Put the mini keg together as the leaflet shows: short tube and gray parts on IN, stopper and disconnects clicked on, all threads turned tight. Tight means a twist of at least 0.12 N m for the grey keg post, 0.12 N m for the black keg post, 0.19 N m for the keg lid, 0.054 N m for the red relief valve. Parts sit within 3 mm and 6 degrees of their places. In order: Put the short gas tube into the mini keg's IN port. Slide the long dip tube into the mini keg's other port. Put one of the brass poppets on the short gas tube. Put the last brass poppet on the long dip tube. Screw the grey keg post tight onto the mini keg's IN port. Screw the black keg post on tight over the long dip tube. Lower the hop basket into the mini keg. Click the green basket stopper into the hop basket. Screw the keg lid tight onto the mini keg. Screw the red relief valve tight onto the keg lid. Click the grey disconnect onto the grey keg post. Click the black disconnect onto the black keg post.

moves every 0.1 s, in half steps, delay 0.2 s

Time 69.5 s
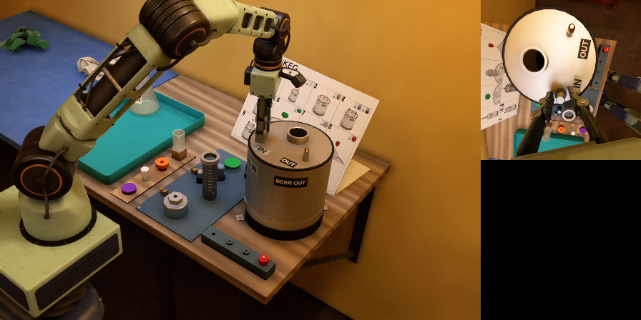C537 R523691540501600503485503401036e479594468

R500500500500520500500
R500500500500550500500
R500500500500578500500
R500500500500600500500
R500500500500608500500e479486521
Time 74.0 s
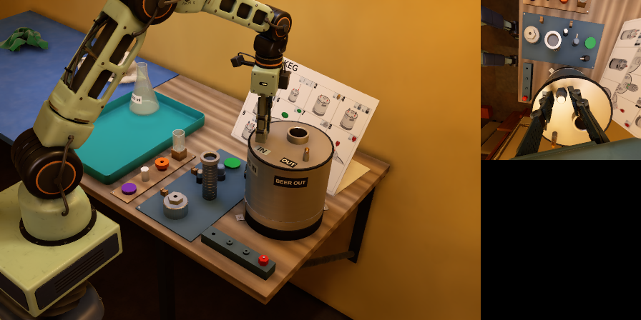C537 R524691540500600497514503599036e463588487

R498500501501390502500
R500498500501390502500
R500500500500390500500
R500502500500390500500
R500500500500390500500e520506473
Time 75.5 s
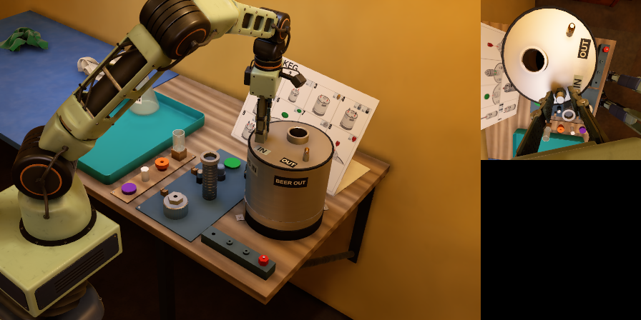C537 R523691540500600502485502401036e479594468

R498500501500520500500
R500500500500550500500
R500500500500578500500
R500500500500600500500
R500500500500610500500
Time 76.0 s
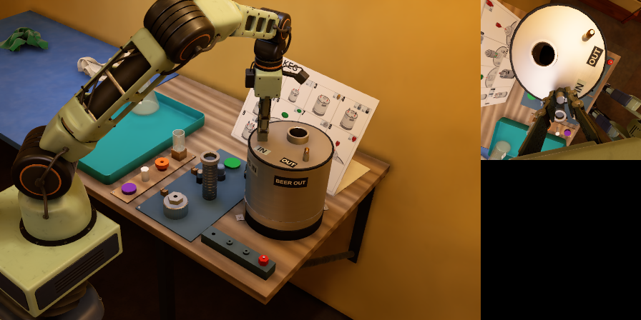C537 R523691540500600502495502400022e479594468

R502500499500610500500e478486519
R501500497500610500500
R501500497500610500500
R501500497499610498500
R501500497499610498500
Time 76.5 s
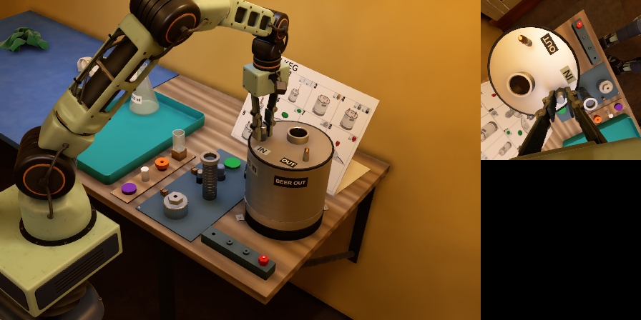C537 R523692540502600501413502451022e473590474

R501500497500610500500
R500498496498610501500
R500498496497610499500e489498519
R500498496497610499500
R500498496498608501500
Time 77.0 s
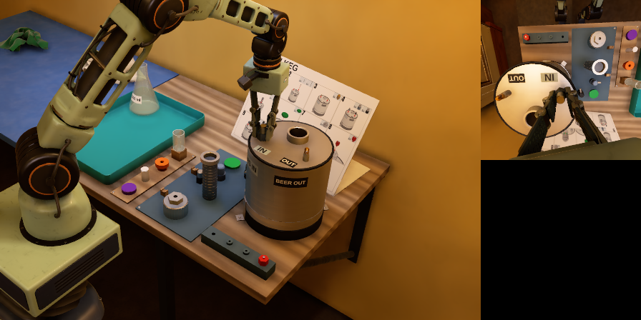C537 R524692540502600499413502550022e468588481

R498498496497610499500
R498498496497612499500
R498498496498608501500
R498498496498610501500
R498498496498610501500
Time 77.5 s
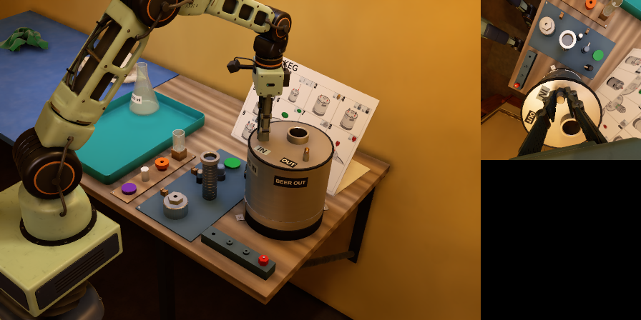C537 R524692540500600498500502600022e465588486

R498498496498608501500
R499498498498610501500
R499498498498612501500e490500511
R499498498498608501500
R499498498500608500500
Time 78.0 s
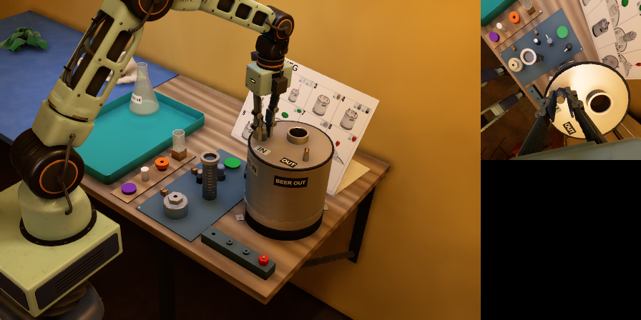C537 R524692540498600499587502550022e461588492

R499498498500602500500
R500498500500564500500
R500498500500522500500
hold
hold
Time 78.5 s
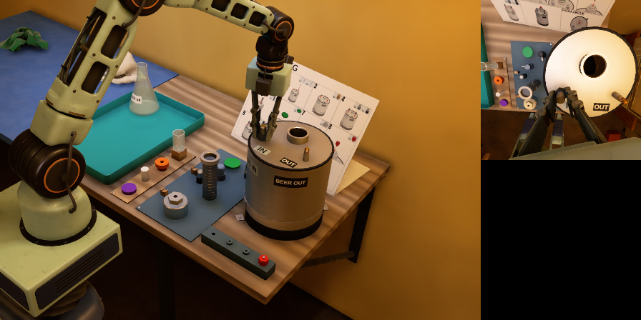C537 R523692540498600501593502464022e458588495

hold
hold
R500496500
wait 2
R500496500500500500514
R500496500500494500500
R499496498500474500500
R499500498499452503500
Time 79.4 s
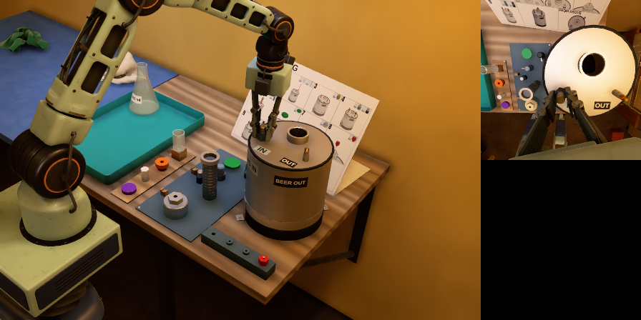C537 R523692540498600501593502462023e458588495

R500502500499424503500
R500502500500400500500
R500500500500392500500
R499500498500392500500
R500502500500390500500e517500479
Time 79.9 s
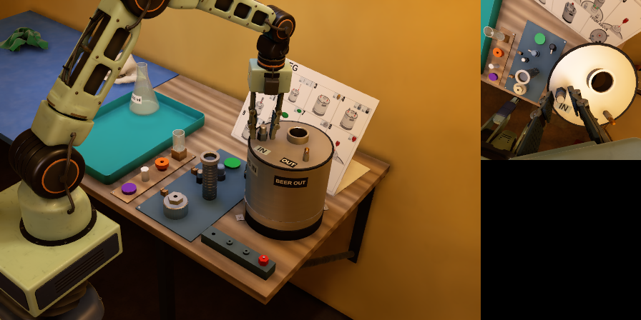C537 R524691540497600499598503518036e460588493

R500500500500390500500
R500500500501390502500
R500500500501392502500
R500500500500390500500
R500500500500390500500
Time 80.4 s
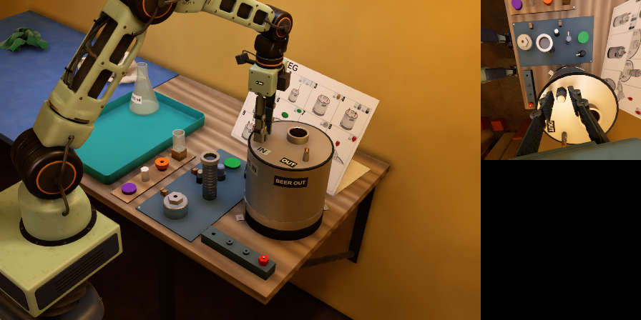C537 R523691540499600498535503594036e464588488

R500500500500390500500
R500502500500390500500
R500500500500390500500e517502474
R500500500500390500500
R500500500500392500500
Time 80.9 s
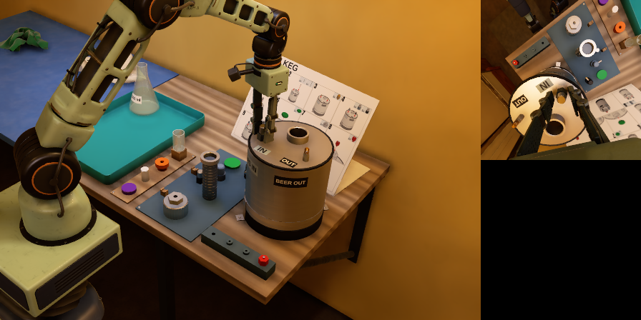C537 R524691540502600498436503577036e466588483

R498500501500390500500
R500500500500392500500
R500500500500392500500
R500502500500390500500
R500500500500390500500e527516472
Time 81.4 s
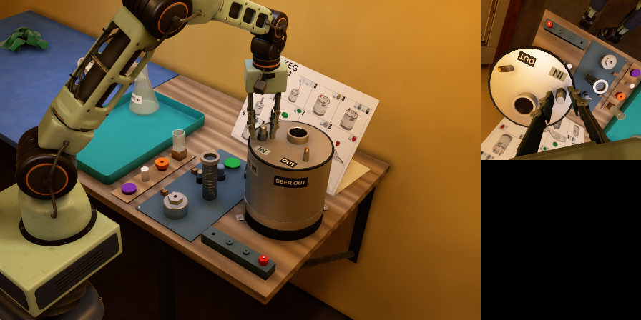C537 R524691540503600501402503483036e471589476

R500500500500392500500
R500500500500392500500
R498500501500390500500
R500502500500398500472
R500502500500440500500
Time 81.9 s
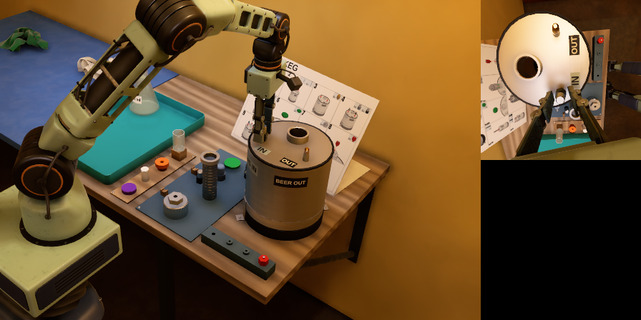C537 R524691540501600503465503406036e477593469

R500500500500482500500
R500498500500520500500
R500498500500550500500
R500498500500580500500e484488514
R500498500500600500500
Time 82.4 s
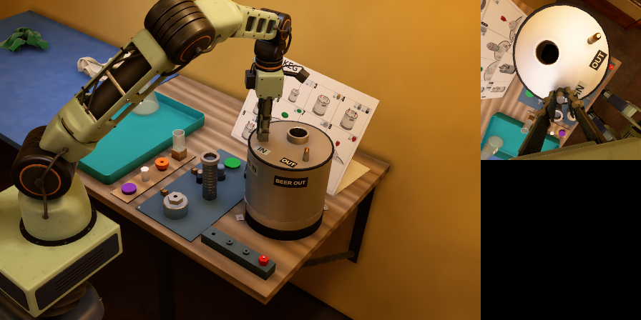C537 R524692540500600503507503400022e480595467

R500498500500606500500
R502498499500610500500
R502498499500610500500
R501498497500610500500
R501498497500610500500
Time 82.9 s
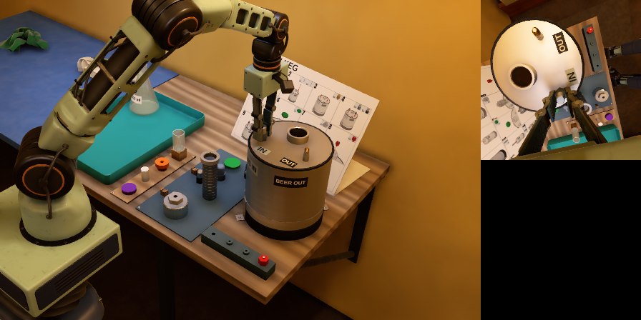C537 R523692540502600502426503433022e474591473

R501498497500610500500
R501498497500610500500e488496521
R501498497498610501500
R501498497498612501500
R500498496499610498500
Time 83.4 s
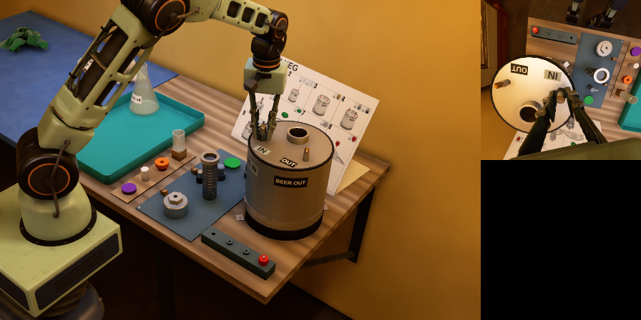C537 R523692540502600499405502531022e469589479

R500498496499610498500
R500498496497610499500
R500498496497610499500
R500498496498612501500e492500515
R498498496498608501500
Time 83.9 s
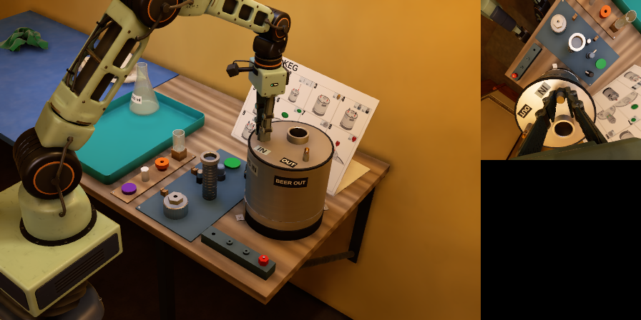C537 R524692540500600498479502598022e465588486

R498498496498608501500
R498498496498610501500
R498498496498610501500
R499498498498610501500
R499498498498610501500
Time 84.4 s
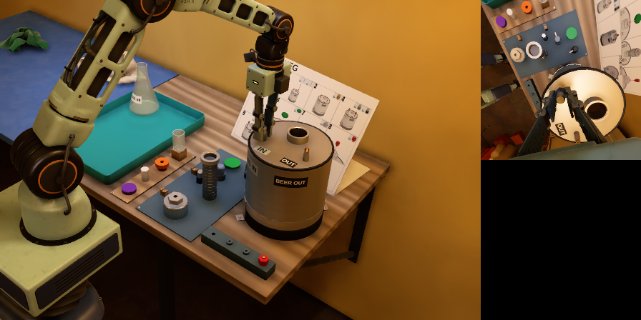C537 R524692540498600499574502567022e462588491

R499498498500608500500e489500510
R499496498500602500500
R499496498500564500500
R499496498500522500500
hold
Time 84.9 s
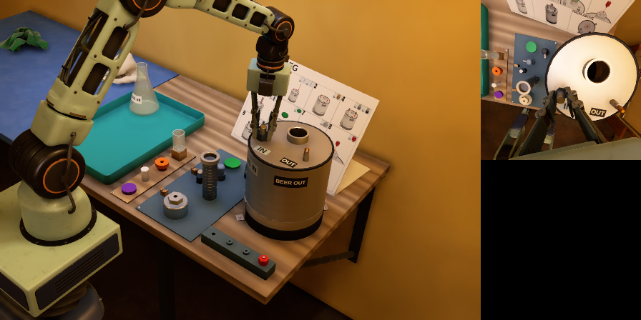C537 R523692540498600501596503472022e458588494

hold
R499496498500500500514
R499496498500496500500
R500498500500474500500
R501502502498450501500
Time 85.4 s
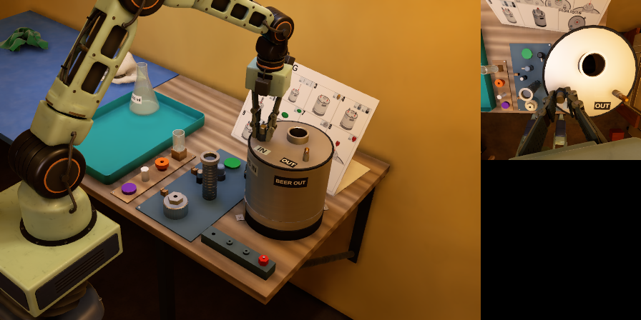C537 R523692540498600501592502462023e458588495

R500502500498424501500
R499500498501404502500
R499500498501398502500
R500502500500396500500
R501502502500396500500
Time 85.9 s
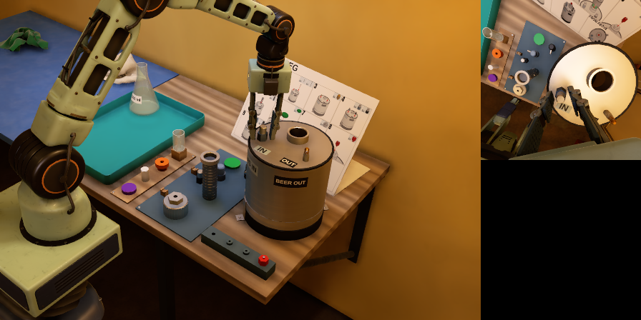C537 R523692540497600500599503516036e460588493

R500500500500396500500
R500500500500396500500e515500480
R500500500500394500500
R500500500500396500500
R498500501498396501500
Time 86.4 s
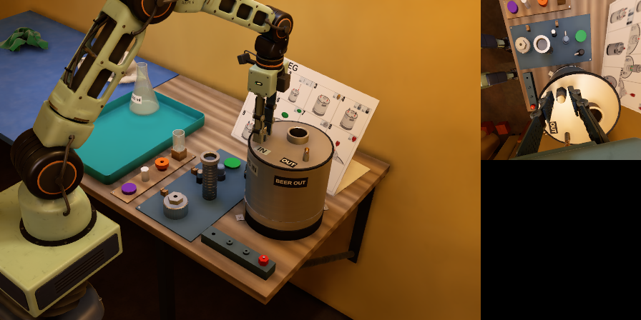C537 R524692540499600498541503591036e463588489

R500500500498396501500
R500500500501396502500
R500500500501396502500
R500500500500396500500
R500500500500396500500e516502473
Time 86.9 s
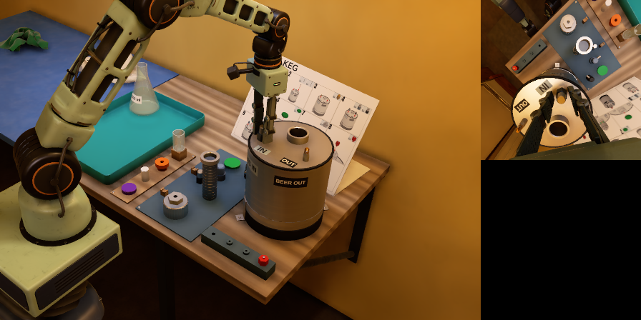C537 R524692540501600497445503584036e466588484

R500500500500398500500
R502500499500396500500
R500500500500394500500
R498500501501396502500
R498500501501404502472
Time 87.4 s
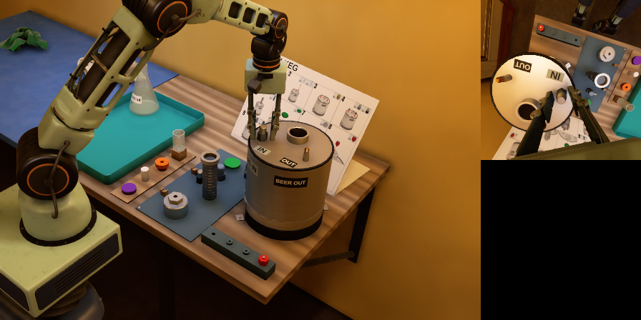C537 R524692540503600500400503500036e470589477

R502500499500440500500
R500502500500484500500
R500500500500522500500
R500500500500550500500
R500500500500574500500e489494514
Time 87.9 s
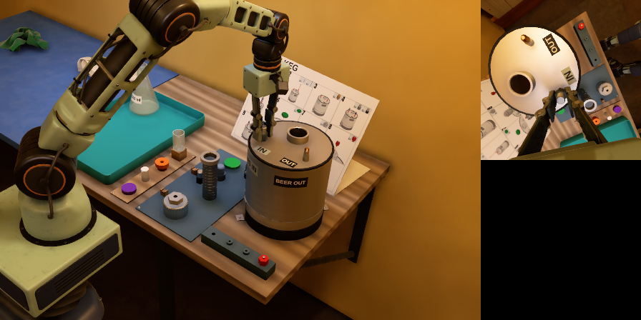C537 R524692540502600501421502439022e473590473

R500500500500590500500
R500500500500596500500
R500500500500600500500
R500500500499598498500
R502500499499600498500
